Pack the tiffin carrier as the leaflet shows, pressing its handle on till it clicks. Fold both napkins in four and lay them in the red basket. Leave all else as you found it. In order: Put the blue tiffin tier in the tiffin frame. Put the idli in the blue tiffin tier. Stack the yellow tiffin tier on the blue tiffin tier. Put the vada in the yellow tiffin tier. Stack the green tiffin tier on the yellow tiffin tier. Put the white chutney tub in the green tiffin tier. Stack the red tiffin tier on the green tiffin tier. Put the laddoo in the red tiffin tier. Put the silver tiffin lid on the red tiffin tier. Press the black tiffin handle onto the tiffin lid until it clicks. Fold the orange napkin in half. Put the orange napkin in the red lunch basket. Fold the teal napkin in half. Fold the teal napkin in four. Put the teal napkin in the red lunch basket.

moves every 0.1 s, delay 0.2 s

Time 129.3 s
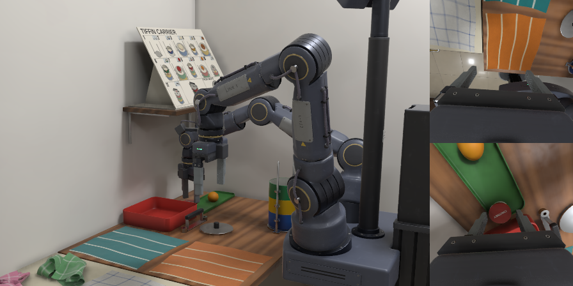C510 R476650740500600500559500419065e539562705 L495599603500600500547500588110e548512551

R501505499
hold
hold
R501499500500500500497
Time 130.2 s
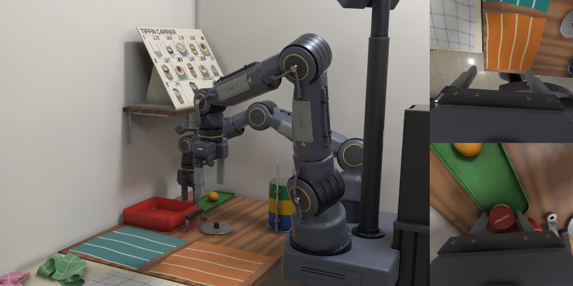C510 R476654740500600500559500419062e539563705 L495599603500600500547500588110e548512551

R501499500500500500497
hold
R501499499500500500497
hold
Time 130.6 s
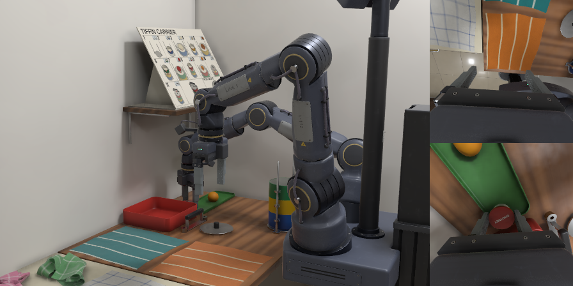C510 R476654740500600500559500419055e538563705 L495599603500600500547500588110e548512551

R501499499500500500497
R501499500
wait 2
R501496500
R502491500
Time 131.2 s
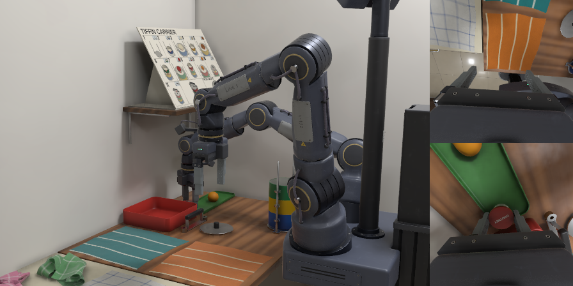C510 R476654740500600500559500419052e538563705 L495599603500600500547500588110e548512551

R503485499
R506482497
R513483493
R522486489
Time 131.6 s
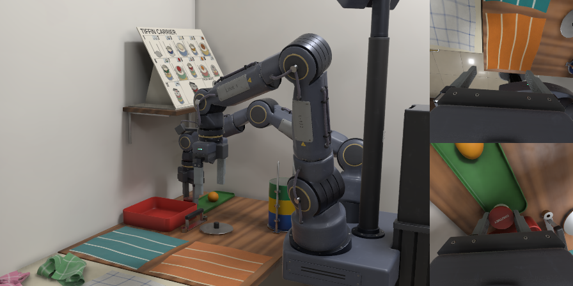C510 R477649739500600500559500419052e540559704 L495599603500600500547500588110e548512551

R528490486
R531493484
R531493484
R530491484
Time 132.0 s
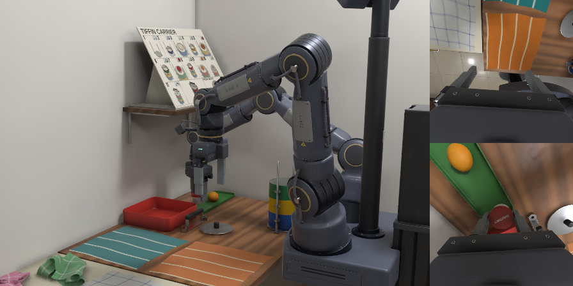C510 R487645734500600500559500419052e546546702 L495599603500600500547500588110e548512551

R529489485
R528487485
R527484486e523476496
R526481486
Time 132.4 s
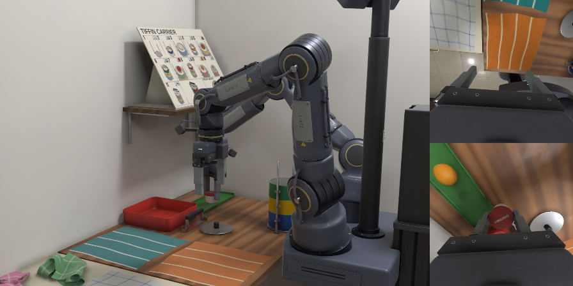C510 R498641728500600500559500419052e554535698 L495599603500600500547500588110e548512551

R525478487
R523477488
R523476489
R522476489
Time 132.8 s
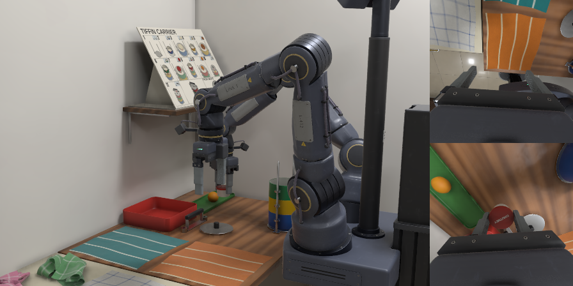C510 R508633723500600500559500419052e564525696 L495599603500600500547500588110e548512551

R522475489
R522474489
R522475488
R523477488
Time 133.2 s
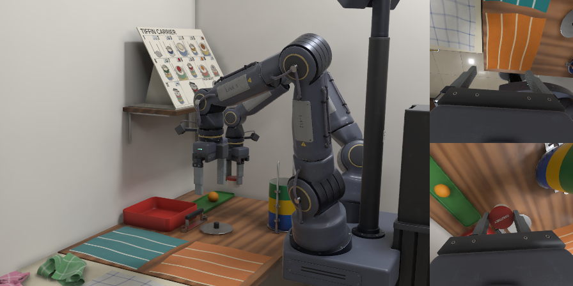C510 R517623718500600500559500419052e575518693 L495599603500600500547500588110e548512552

R524480488
R526482486
R528486485500501500500
R529490484
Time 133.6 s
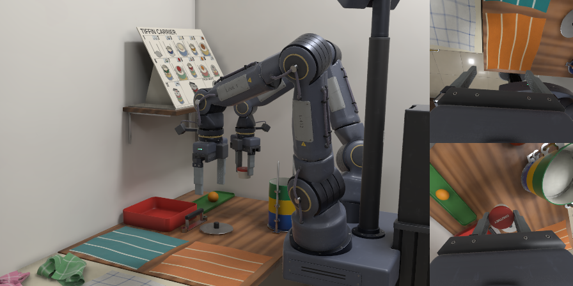C510 R527614713500600500559500419052e588513690 L495599603500600500547500588110e548512552

R530494484500501500500
R530497484500501500500
R530499483499502500500
R530499483
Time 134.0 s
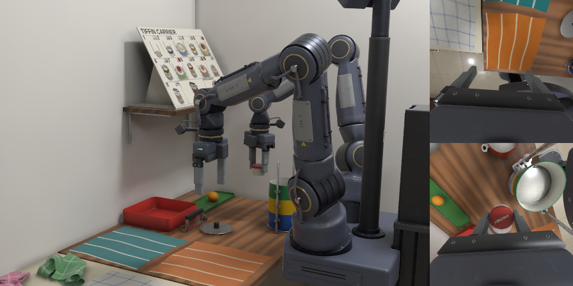C510 R538612707499600500558501418052e602510690 L495599603500600500547500588110e548512552

R530499484500502499500
R530500483
R530503484500501500500
R527508485500501500500
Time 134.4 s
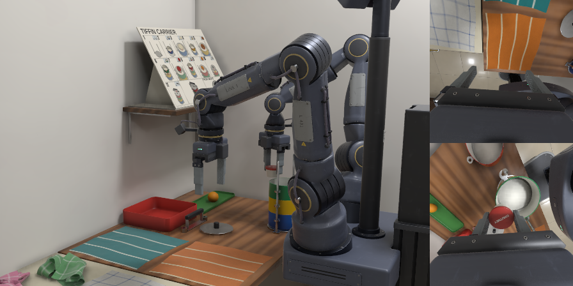C510 R550612700500600500556500417052e616511691 L495599603500600500547500588110e547512552

R517517491
R507524496
R501524499
R500520499
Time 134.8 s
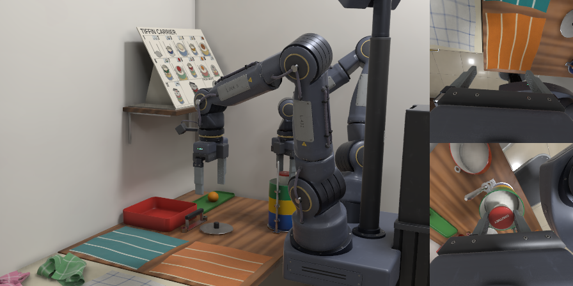C510 R558618696500600500555500416052e619511691 L496599603500600500547500588110e548512552

R501514500
R501509500
hold
hold
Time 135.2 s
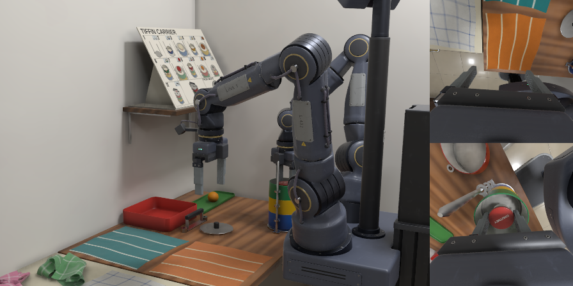C510 R558625696500600500555500416052e612510691 L495599603500600500547500588110e548512552

R501499500
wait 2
R500500500
R500501499
R501502499
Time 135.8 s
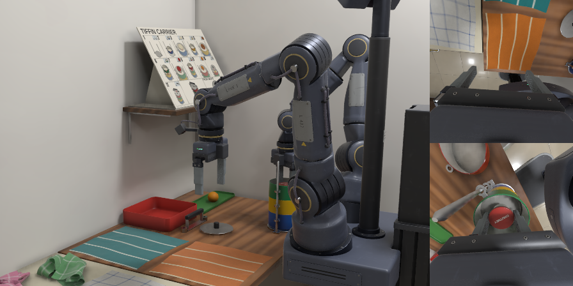C510 R558625696500600500555500416052e612510691 L495599603500600500547500588110e548512552

R501503499
R501503500
R501503500
R501502500
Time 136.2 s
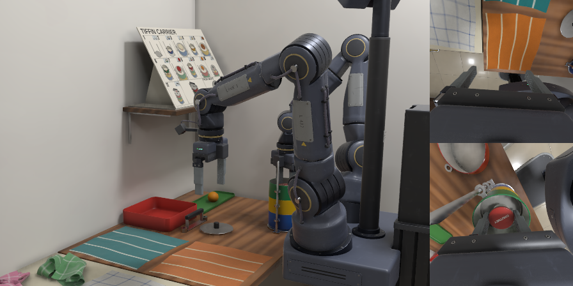C510 R557626696500600500555500416052e610510691 L495599603500600500547500588110e548512552

R501502500
R501503499
R501503499
R501503499
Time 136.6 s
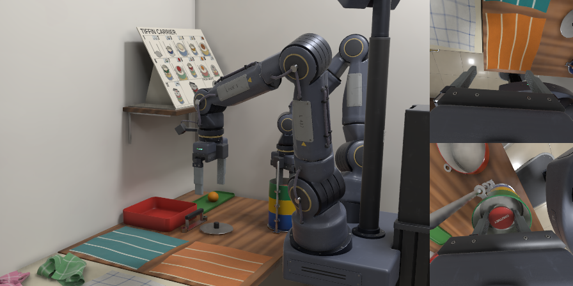C510 R558628696500600500555500416052e609510690 L495599603500600500547500588110e548512552

R501499500
hold
hold
hold
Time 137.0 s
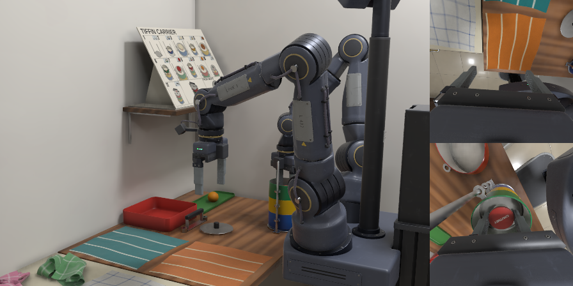C510 R558628696500600500555500416052e609510690 L495599603500600500547500588110e547512552

hold
hold
R501500499500500500510
hold
hold
R500499500
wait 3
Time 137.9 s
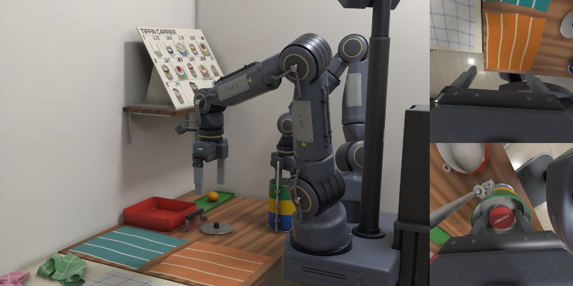C510 R557628696500600500555500416062e608510690 L495599603500600500547500588110e548512552

hold
R501494500
R502488500500499501500
R501479499500497501500
R501475500500494500494
R497474502500491500500
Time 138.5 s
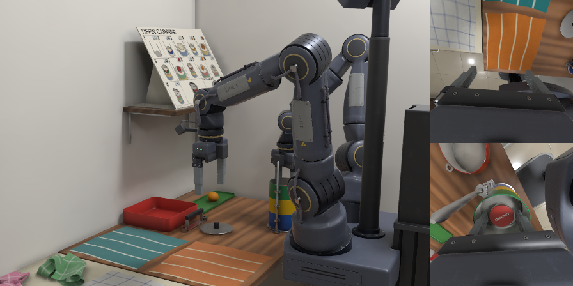C510 R558623696499600500556500417062e614510691 L495599603500600500547500588110e547512552

R493477506500488500486
R489485509500485500500
R487493511500482500492
R486498512500481500500
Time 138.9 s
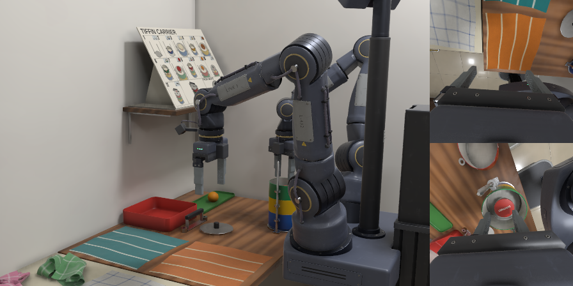C510 R555614698499600500569500428048e619511692 L495599603500600500547500588110e547512552

R486499513500481500492
R488500514500482500500
R490500515500482500494
R492500515500481500500
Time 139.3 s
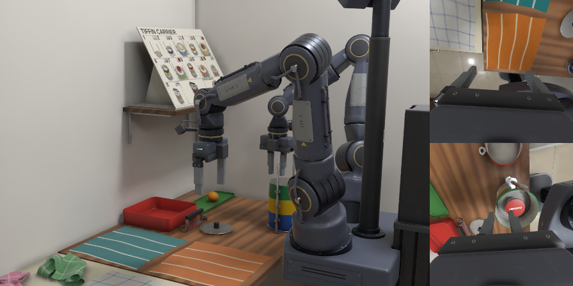C510 R549614704500600499586500449032e612510691 L495599603500600500547500588110e548512552

R494500515500481500500
R498501514500481500500
R501501513500481500500
R502501513500481501500
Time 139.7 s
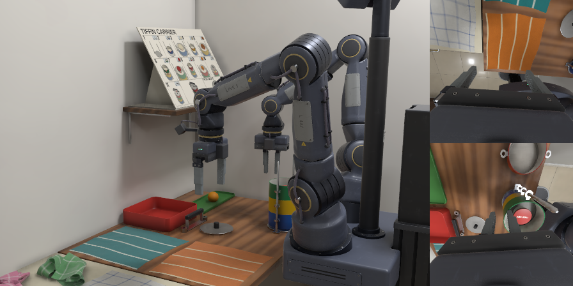C510 R546614710500600499596500474026e607510692 L495599603500600500547500588110e548512552

R504502514500482501500
R505502515501482500500
R507502515501481500500
R507502515500481500500
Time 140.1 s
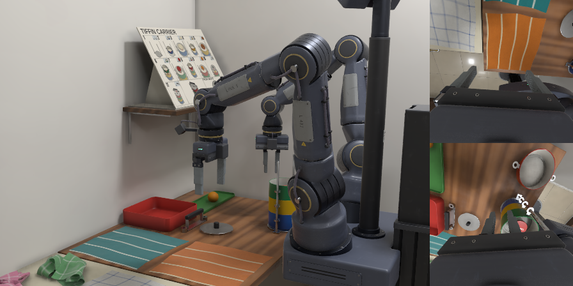C510 R547615716500600499600500500026e607511693 L495599603500600500547500588110e548512552

R508502515500481500500
R508502515500481500500
R508502514500481500500
R509503513500481500500
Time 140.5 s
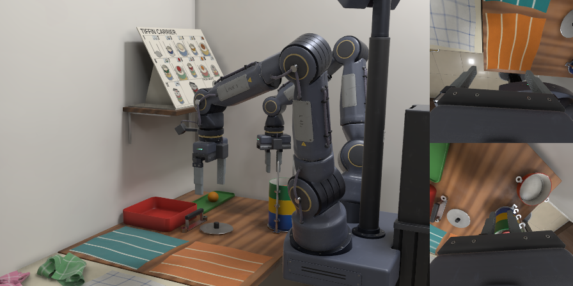C510 R550616722500600499596500527026e606511694 L495599603500600500547500588110e548512552

R510503512501481500500
R510503511501482500500
R511504510500481500500
R511504508500482500500
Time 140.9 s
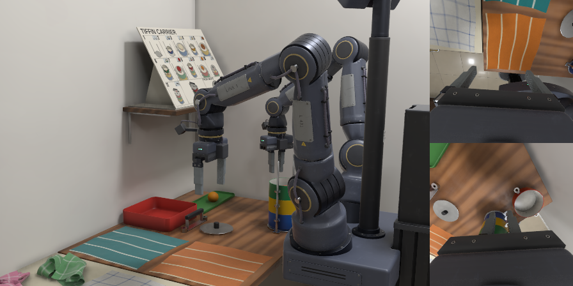C510 R554618728500600500586500552026e607512696 L495599603500600500547500588110e548512552

R511504507500481500500
R512504505500481500500
R512505504500481500500
R513505503500481500500
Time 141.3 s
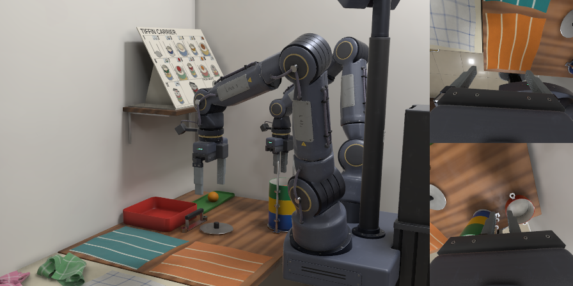C510 R558620731501600499569500572026e608512697 L495599603500600500547500588110e548512552

R513506503500481500500
R514506501500481500500
R514506500500481500500
R514506499501482500500
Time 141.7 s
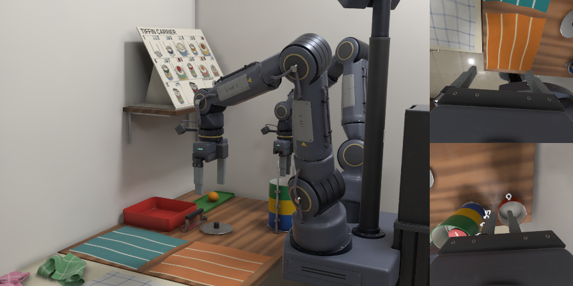C510 R563622732501600499547500588026e610512697 L495599603500600500547500588110e548512552

R514506499501482500500
R515506498500481500500
R515507498500481500500
R514507497500482500500
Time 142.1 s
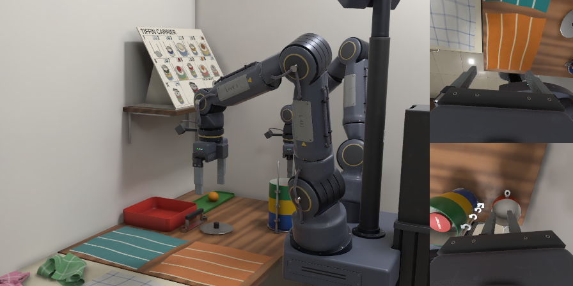C510 R568625732501600500522500598026e612512697 L495599603500600500547500588110e548512552

R514507497500481500500
R513507496500481500500
R512509494500482500500
R515514487500483500500
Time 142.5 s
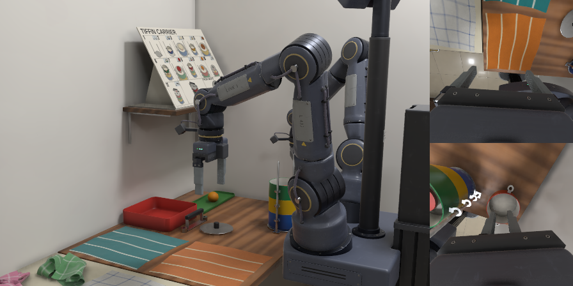C510 R574628731501600500496500600026e614512696 L495599603500600500547500588110e548512552

R518519480500485500500
R516520478500488500500
R512517480500491500500
R508512485500494500500
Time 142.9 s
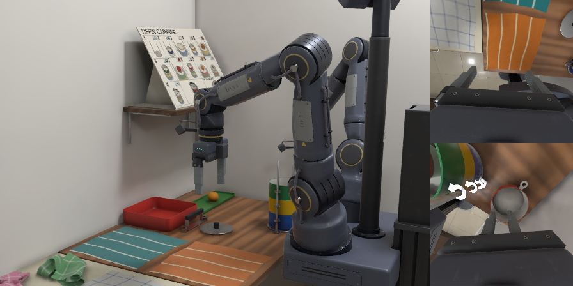C510 R580635724501600500474500597026e614512697 L495599603500600500547500588110e548512552

R505508490500496500500
R503504495
R501501498500499500500
hold
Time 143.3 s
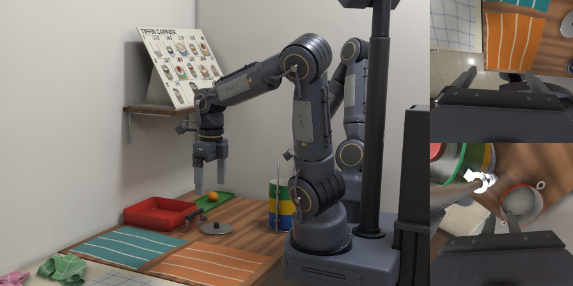C510 R582639720501600500468500595026e613513697 L495599603500600500547500588110e548512552

hold
hold
R501502500
R501505499
R501509499
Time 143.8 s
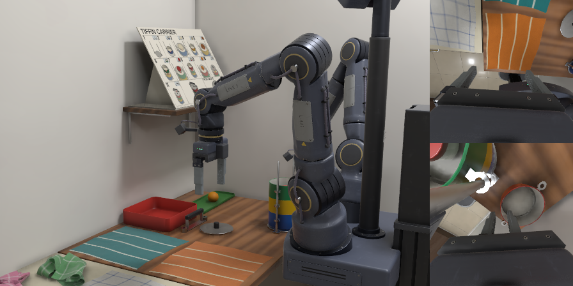C510 R582640720501600500467500595026e613513698 L495599603500600500547500588110e548512552

R501512499
R500515500
R500516499500500501500
R500516499
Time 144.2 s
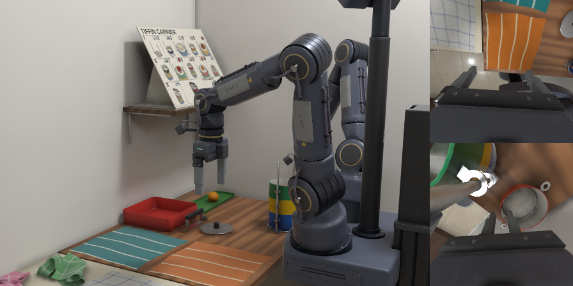C510 R582644720501600500467500595026e607514701 L495599603500600500547500588110e548512552

R501513499
R501509499
R500505499
hold
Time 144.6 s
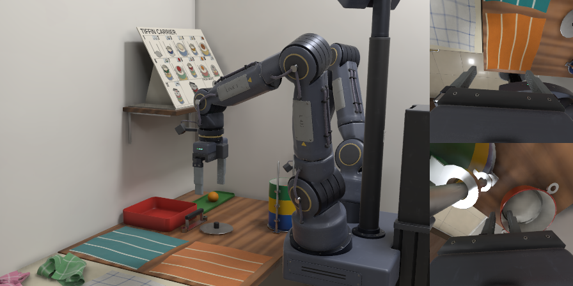C510 R582650720500600500467500595026e601517706 L495599603500600500547500588110e548512552

hold
hold
R501500500500500500474
hold
hold
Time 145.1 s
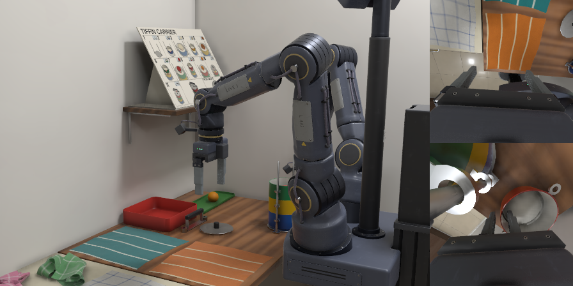C510 R582651720500600500467500595026e600517706 L495599603500600500547500588110e548512552

hold
hold
hold
hold
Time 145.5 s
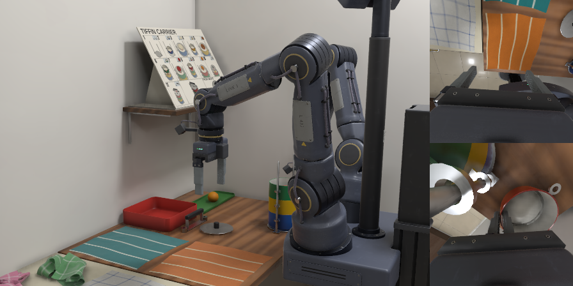C510 R582651720500600500467500595004e600517707 L495599603500600500547500588110e548512552

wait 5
R501494499
R501487499
R500478499
R500471500
R500464500
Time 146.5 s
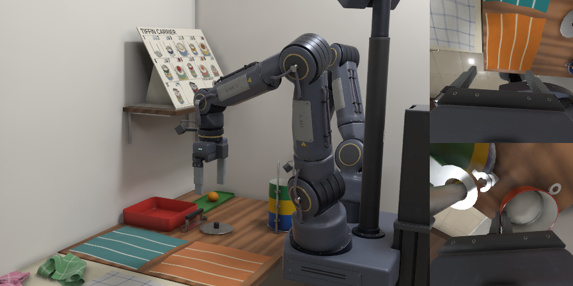C510 R582648720500600500467500595004e605515703 L495599603500600500547500588110e547512552

R501459499
R501457499
R500457500
R497459501
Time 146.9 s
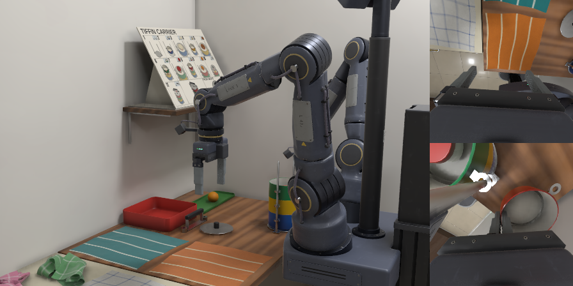C510 R582633720500600500468500595004e623512691 L495599603500600500547500588110e547512552

R493461503500502500500
R487471507500508500500
R481483510500514500500
R475491512500518500500
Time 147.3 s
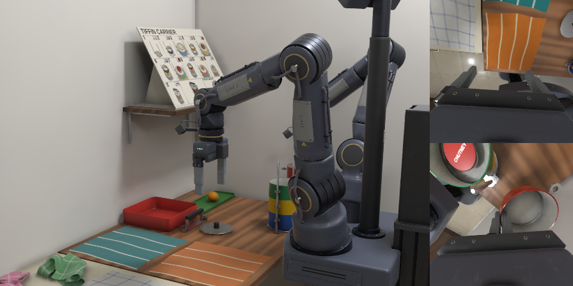C510 R580616721500600500470500595004e633513686 L496599603500600500547500588110e547512552

R472494513501518500500
R472494512501518500500
R472493510501518501500
R474492506500518501500
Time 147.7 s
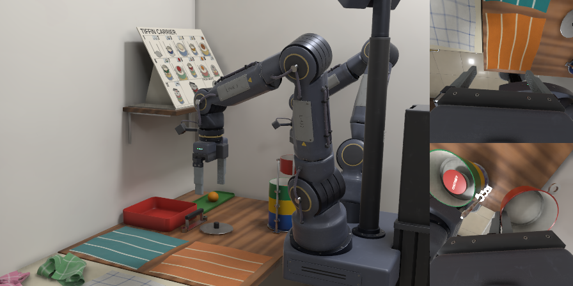C510 R570613726501600500494500600004e624512691 L495599603500600500547500588110e548512552

R475492504500519501500
R476491502500519500500
R477491500501518500500
R477491498501518500500
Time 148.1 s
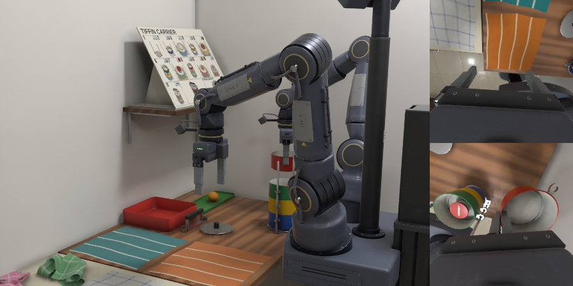C510 R559610728500600500520500598004e616512695 L495599603500600500547500588110e548512552

R477490498500518500500
R477490498500518501500
R478490498500518501500
R479491496501518500500
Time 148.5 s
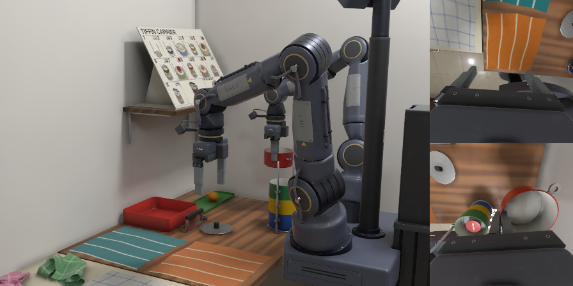C510 R549606728501600500545500589004e610512696 L495599603500600500547500588110e548512552

R479490494500519500500
R480491492500518500500e485500497
R481491489500518500500
R481492485501518500500
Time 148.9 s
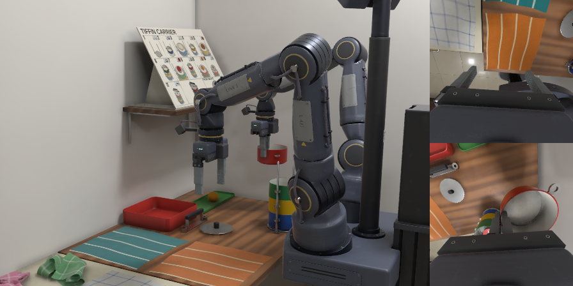C510 R539602726500600500567500575004e604512697 L495599603500600500547500588110e548512552

R481492480501519500500
R483492474500519500500
R486492471500518500500
R490494470500518501500
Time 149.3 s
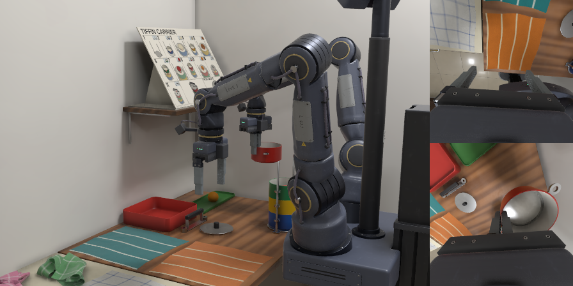C510 R531599720501600501584499554004e600512695 L495599603500600500547500588110e548512552

R495495470500517500500
R504496469500514500500
R513497469500510500500
R524498472500506500500
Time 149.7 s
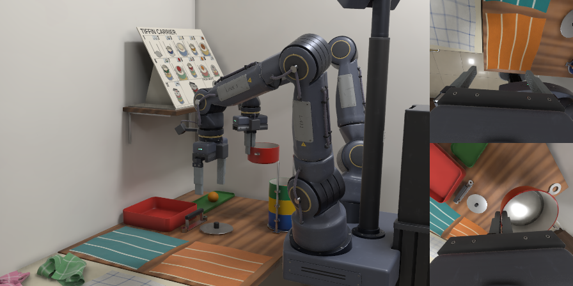C510 R528597707500600500595500532004e600511692 L495599603500600500547500588110e548512552

R531499476
R531500481
R528500485
R520500490
